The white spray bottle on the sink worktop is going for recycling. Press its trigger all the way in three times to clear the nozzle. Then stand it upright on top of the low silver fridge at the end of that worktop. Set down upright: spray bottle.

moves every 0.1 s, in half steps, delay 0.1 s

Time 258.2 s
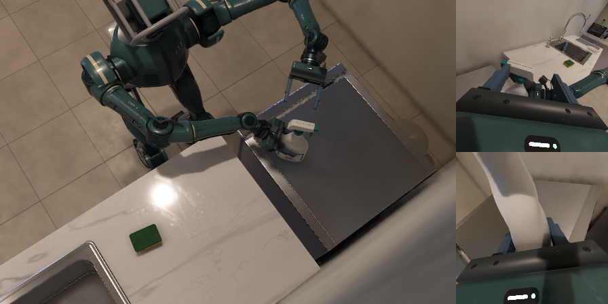C569 R582887400586542472469500405056e463847399 L576830417476526406403499524085e571836538

R504520505
R499506502
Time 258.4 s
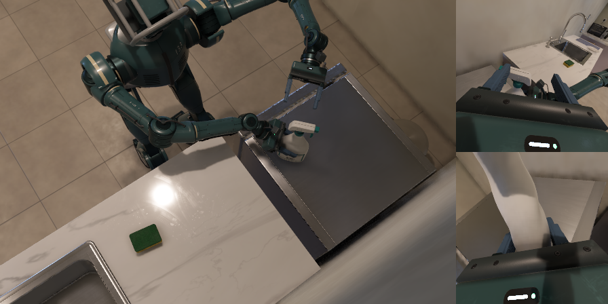C569 R583891401586542472469500405056e465851400 L575829417476526406403499524085e571836538

hold
hold
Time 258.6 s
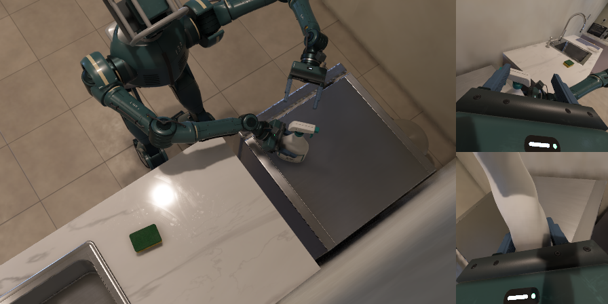C569 R583891401586542472469500405056e465851400 L575829417476526406403499524085e571836538

hold
R499498502
R499502502
R499506502
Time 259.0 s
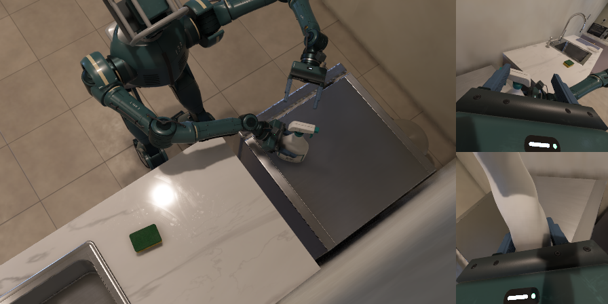C569 R583891401586542472469500405056e464851400 L575829417476526406403499524085e571836538

R499508502
R499506502
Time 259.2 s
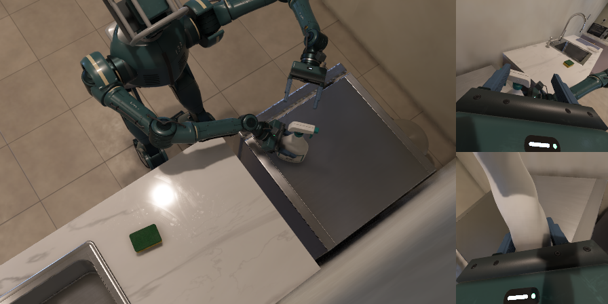C569 R583893401586542472469500405056e465853400 L575829417476526406403499524085e571836538

R497506500
R498512499
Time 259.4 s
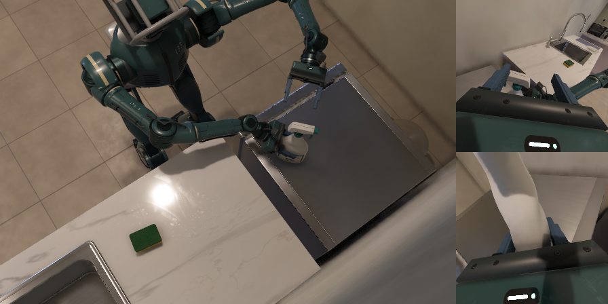C569 R583893401586542472469500405056e465853400 L575829417476526406403499524085e571836538

R500498500
hold
